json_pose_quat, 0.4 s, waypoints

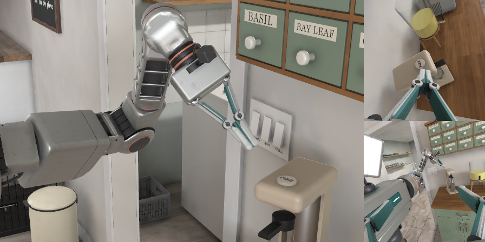R 391 -84 1385, -39 92 -7, 92 39 -2, 144. L 300 726 1292, 55 38 -74, -14 -83 -53, 0. Camera 1054 179 1644, -83 45 -32, 47 88 1
{"right": {"position": [0.391, -0.084, 1.385], "rotation": [0.572, -0.411, -0.605, -0.371], "gripper": 0.144}, "left": {"position": [0.300, 0.726, 1.292], "rotation": [0.249, -0.921, 0.147, -0.261], "gripper": 0.000}}

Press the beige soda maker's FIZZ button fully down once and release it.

{"left": {"position": [0.353, 0.768, 1.265], "rotation": [0.250, -0.921, 0.147, -0.262]}}
